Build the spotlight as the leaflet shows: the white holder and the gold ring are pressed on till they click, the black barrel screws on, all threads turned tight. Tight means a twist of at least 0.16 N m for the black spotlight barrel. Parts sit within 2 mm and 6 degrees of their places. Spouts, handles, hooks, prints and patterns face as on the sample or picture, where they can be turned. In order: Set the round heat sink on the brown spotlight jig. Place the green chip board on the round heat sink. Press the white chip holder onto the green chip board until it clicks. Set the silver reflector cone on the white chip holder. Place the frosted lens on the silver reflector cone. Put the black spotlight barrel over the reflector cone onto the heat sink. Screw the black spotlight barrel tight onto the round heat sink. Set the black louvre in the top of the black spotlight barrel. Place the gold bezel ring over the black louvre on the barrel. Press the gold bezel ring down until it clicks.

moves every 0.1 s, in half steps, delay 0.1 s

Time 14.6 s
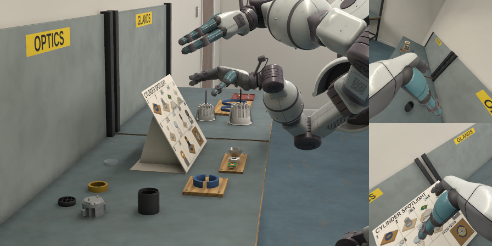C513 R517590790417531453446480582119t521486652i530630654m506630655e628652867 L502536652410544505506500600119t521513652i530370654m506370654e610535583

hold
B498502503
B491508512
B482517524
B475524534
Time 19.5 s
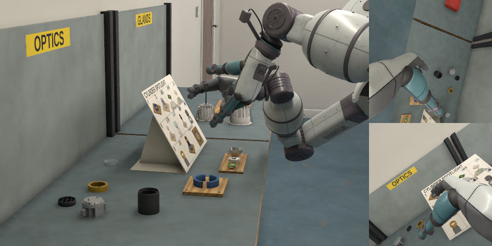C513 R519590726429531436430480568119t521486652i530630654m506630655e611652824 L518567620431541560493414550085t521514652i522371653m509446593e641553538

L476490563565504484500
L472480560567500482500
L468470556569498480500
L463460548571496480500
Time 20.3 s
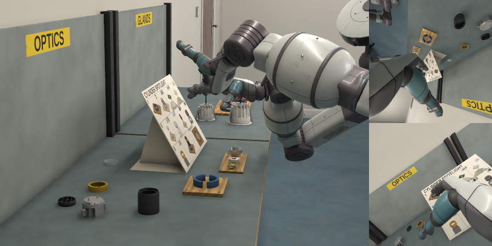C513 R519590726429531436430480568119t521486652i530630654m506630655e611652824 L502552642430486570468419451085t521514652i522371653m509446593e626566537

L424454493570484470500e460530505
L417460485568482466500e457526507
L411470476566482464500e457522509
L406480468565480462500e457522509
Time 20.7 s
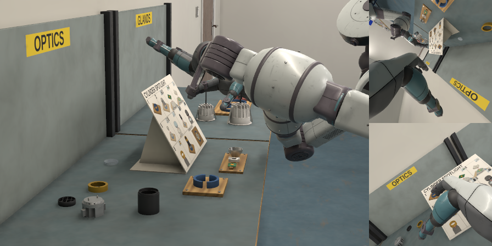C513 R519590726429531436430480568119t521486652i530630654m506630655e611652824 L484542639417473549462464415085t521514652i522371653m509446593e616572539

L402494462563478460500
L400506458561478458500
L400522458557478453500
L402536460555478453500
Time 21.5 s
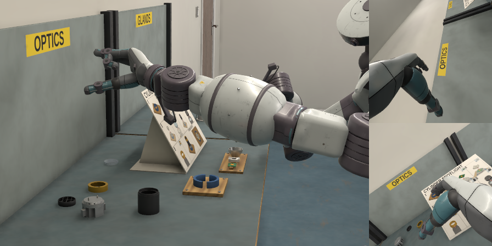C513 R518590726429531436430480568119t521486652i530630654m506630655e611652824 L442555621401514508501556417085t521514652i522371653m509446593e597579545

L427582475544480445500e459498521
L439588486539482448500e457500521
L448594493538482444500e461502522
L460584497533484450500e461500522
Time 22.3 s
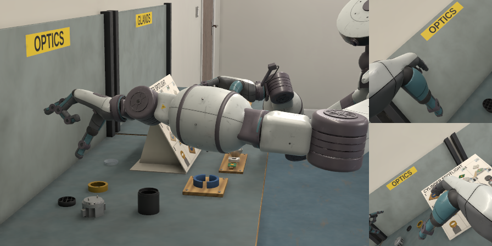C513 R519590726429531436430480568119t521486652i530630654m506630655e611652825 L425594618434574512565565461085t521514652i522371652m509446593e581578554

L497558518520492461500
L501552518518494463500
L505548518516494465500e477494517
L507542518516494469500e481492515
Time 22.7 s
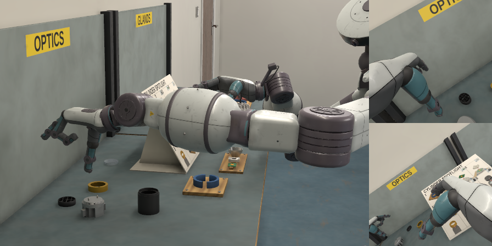C513 R518590726429531436430480568119t521486652i530630654m506630655e611652825 L425608622457587522584548475085t521514652i522371652m509446593e575577558

L509534521514496471500e481490515
L509530519512496473500e481492515
L509524517509496477500e485494511
L509520515509498481500e489494509
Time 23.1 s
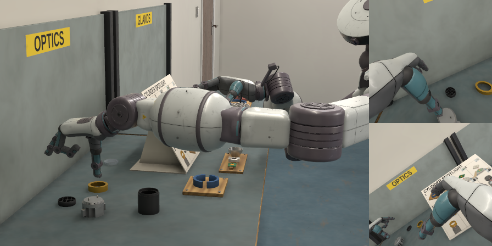C513 R519590726429531436430480568119t521486652i530630654m506630655e611651825 L428615627475592531593532482085t521514652i522371652m509446593e571576561

L509516513509498483500e492496507
L507510512507498486500e492494507
L505512508505500488500e492496507
L504506506504500492500
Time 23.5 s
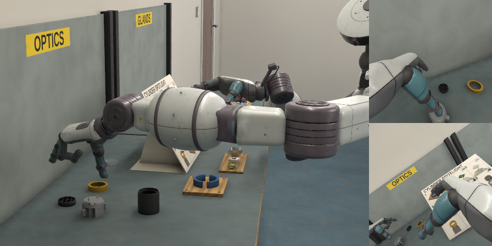C513 R519590726430531436430480568119t521486652i530630654m506630655e611652825 L430619630485592536597521485085t521514652i522371652m509446593e569575563

L504506504502500494500
hold
hold
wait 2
L502500496502502498500t500499500i499507502
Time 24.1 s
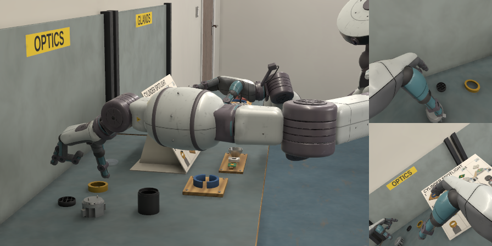C513 R519590726429531436430480568119t521486652i530630654m506630655e611651825 L431619631488592538597518485085t521514652i522371652m509446593e568574564

L505502490504506496500t500496501i499512502
L505512482507514490500t500493501i500514502
L505524478509522487500t500490501i500513500
L505534480511526483500t500489501i500511500
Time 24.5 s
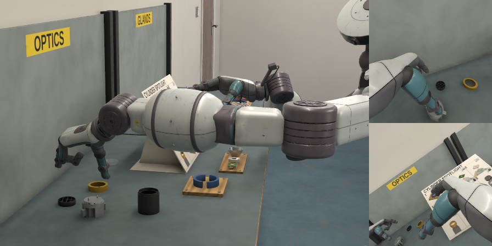C513 R519590726429531436430480568119t521486652i530630654m506630655e611651825 L432620629494591541597515481076t522510653i521382655m509446593e568575564

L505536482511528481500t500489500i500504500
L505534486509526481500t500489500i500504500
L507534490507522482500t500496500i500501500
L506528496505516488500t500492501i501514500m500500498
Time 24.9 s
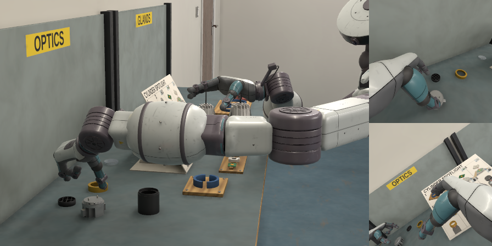C513 R518590726429531436430480568119t521486652i530630654m506630655e611651825 L434628625515587547593505462058t522496653i521391655m509446593e561580570

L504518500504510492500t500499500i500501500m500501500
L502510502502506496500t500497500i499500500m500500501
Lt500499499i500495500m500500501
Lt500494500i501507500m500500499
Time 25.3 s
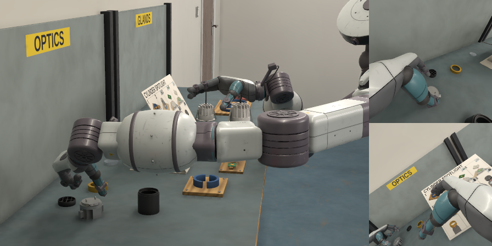C513 R518590726429531436430480568119t521486652i530630654m506630655e611651825 L436632625524584549589501454050t522492654i521396655m509446593e556583575

Lt500482499i502520498m500500496
L500498498t500498500i500501500m500499500
L498494494t499504500i499492500m500500501
L495490484498502500500e496488506
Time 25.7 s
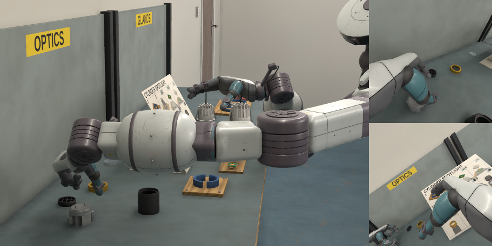C513 R519590726429531436430480568119t521486652i530630654m506630655e611651825 L436632625525584548589500454033t522480653i523408654m509446591e556583575

L486490463498504500500t500505500
L482494443498506498500i500498500
L478504434498506498500
L478512438498506500500
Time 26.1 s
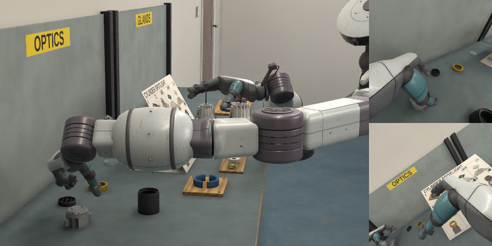C513 R519590726429531436430480568119t521486652i530630654m506630655e611651825 L434630617526584547588500452048t521489653i521395655m509446593e553582579

L487516457
L495516478500504500500
hold
hold
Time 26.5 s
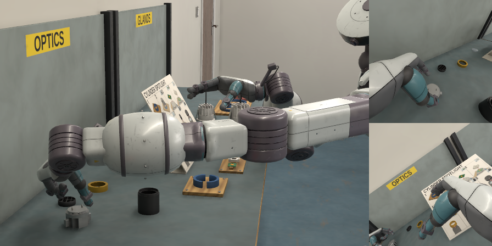C513 R518590726429531436430480568119t521486652i530630654m506630655e611651825 L431633607528584546586500449049t522489653i521395655m509446593e546584588

L500500500
hold
hold
L500504498496498502500
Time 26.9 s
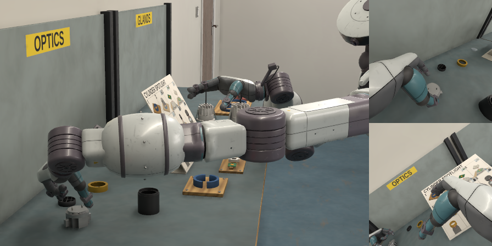C513 R519590726429531436430480568119t521486652i530630654m506630655e611651825 L431633607528584546586500448049t522489653i521395655m509446593e545584589

L502506498492498503500
L506512496488498507500
L506518498483498509500e535488456
L508526502488498507500e528494464
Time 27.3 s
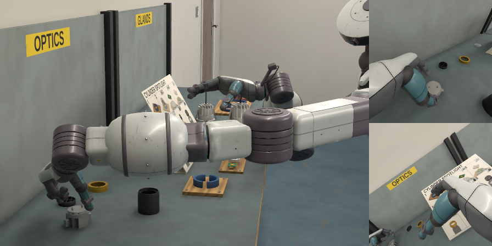C513 R519590726430531436429480568119t521486652i530630654m506630655e611651825 L432635607524589540586499450049t522489653i521395655m509446593e549584584

L507532508494498506500t500498500i500502500e522504473
L505526508t500495500i500505500
L504516506
L502508504t500496500i500505500
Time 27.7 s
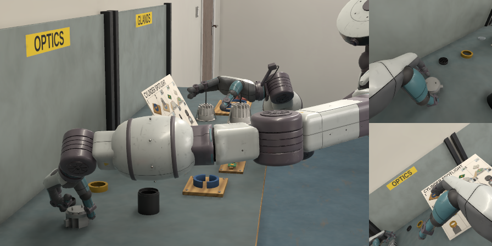C513 R518590726430531436430480568119t521486652i530630654m506630655e611651825 L433641608521591535587499451045t521487653i521398655m509446593e554583578

Lt500496500i500505500
Lt500496500i500505500
Lt500496500i500505500
Lt500496500i500505500
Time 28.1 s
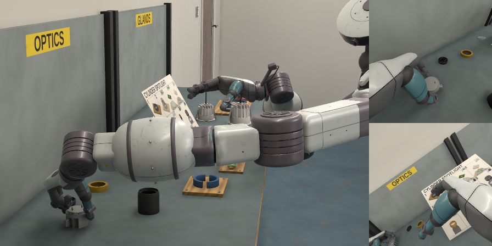C513 R519590726430531436430480568119t521486652i530630654m506630655e611651825 L433642608521591536587499451037t522482653i521403655m509446593e554584578

Lt500496500i500501500
Lt500489499i501512499m500500499
Lt502476496i504524495m500500496
Lt503465492i505535491
Ri499500500m500492500 Lm500500496
Ri496500500m500468494 Lt503464491i505536490m500500496
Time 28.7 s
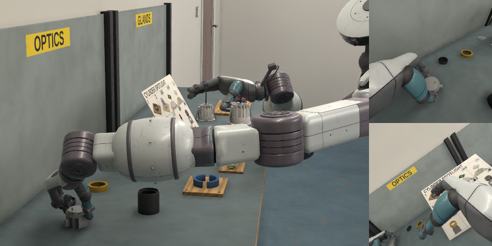C513 R518590726430531436430480568119t521486652i530630654m506630654e611652825 L433642608521591536587499451032t522479653i522407654m509446589e554584578

Ri493500499m501438471 Lm500500496
Ri493500499m502435445 Lm500500496
Rm502459451
Rm502485471 Lm500500496
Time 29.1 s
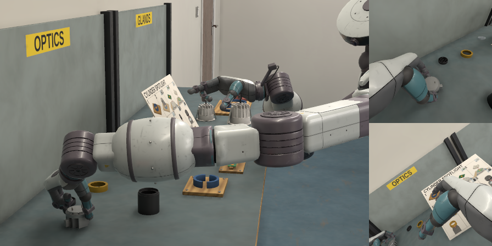C513 R519590726430531436430480568089t521486652i523629653m507561615e611651825 L433642608521591536587499451032t522479653i521407654m509446584e554584578

Rm501497491
Rm501499493 Lm500500496
hold
R502504500502500498500t500503501i500490502 L502492502m500499498
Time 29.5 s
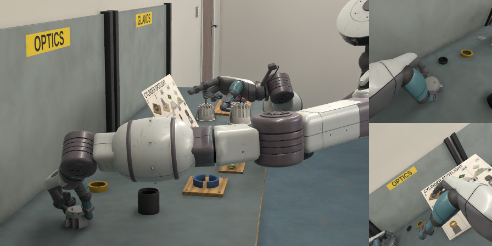C513 R518590726430531436430480568086t521486652i522629653m509555595e611652825 L433642608521591536587499451032t522479653i521407654m509446580e554584578

R508512502504498494500t500507501i500486502 L504482504
R514522505509494489500t500510501i500484501 L511472519500498500500
R519534509515492483500t500511500i500488500 L525468544500494500500
R523540509519490477500t500510500i500489500e504466536 L542466569500490500500
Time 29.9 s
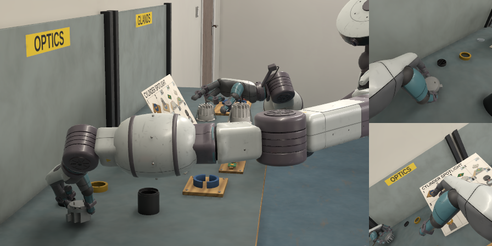C513 R520594726433538436427481565069t522495653i522614654m509555593e612650827 L434638611521591536588499452033t522479653i521407654m509445579e555583576

R524540507522488473500t500510500i500490496e498456538 L551470583500486500500e551476447
R522538507526488474500t500511500i501489490e492452534 L557476588502484500500e549478453
R520538507528486474500t500510499i502490485e488452527 L561480588502484500500e547484459
R518538505528486474500t500511494i502491485e485454523 L565484584502482500500e542488465
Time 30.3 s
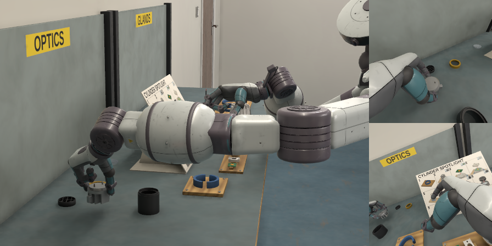C513 R526604728448560440418485556049t522507653i523599648m509555593e612642834 L445632630516591538592499462033t522479653i521407654m509445579e566578565

R516536505528486476500t502511486i502491490e483454517 L569486582502482500500e538490468
R514534505530486476500t502511481i501496495 L573486581502482500500e534494474
R514534503529486478500t502508486i501497499 L575488577500480498500e529492478
R514534503529486480500t500506492i500497500 L580490573500480498500
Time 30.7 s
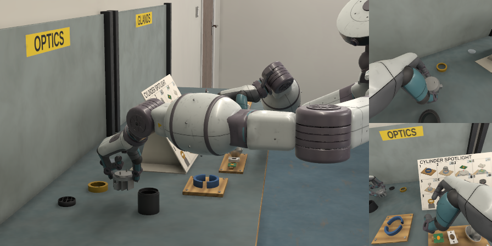C513 R530613730466580450411489544030t524522637i525590635m509555593e609633838 L460629648510591540597500475033t522479653i521407654m509445579e575576558

R516536501529484480500 L584492569502480500500
R514534501531484480500t500502499 L586492566502480500500
R514538501533484482500t500502500 L588492562502482498500
R514540501531484484500t500503500 L591496556502482498500
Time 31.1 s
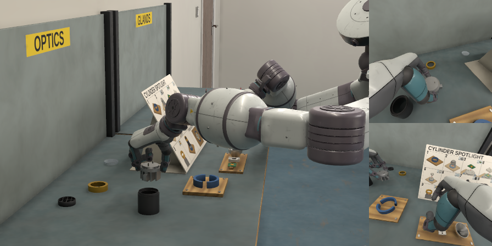C513 R534621731483593467405494531024t524526633i525587635m509555593e604626838 L478627663504591541600500491033t522479653i521407654m509445579e580576554

R516544503531484484500t500502500i500498500m500500499e480472495 L595500552500482498500
R516544501531484486500t500502500i500501500m499500500 L597500550500484498500
R514546499529486490500i500501500 L599502546500484498500
R510542499525488492500 L596508540500486498500
